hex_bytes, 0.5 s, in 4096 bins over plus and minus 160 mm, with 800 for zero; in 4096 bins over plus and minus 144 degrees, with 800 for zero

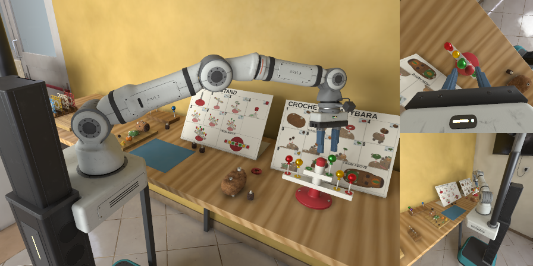R 418 428 784, 2 96 -27, -96 -6 -28, 43. Base. Camera 631, 0 43 91, 100 1 0

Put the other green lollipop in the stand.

30AACC68D8138057C29D0800800800
